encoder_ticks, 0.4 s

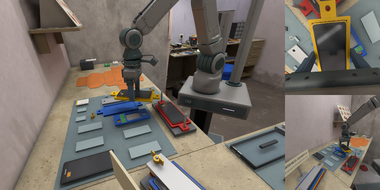R joints 32 19 -3 112 1 50 38, 429 -255 94, 0 0 -100, 96 28 0, 84. Torso joints 419. Base. Camera 879 37 371, -77 -43 -47, -47 88 -4
2415,2259,2016,3318,2061,2616,2482,84,419,0,0,2048

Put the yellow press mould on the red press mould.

2237,2130,1977,3454,2064,2608,3098,64,419,0,0,2048
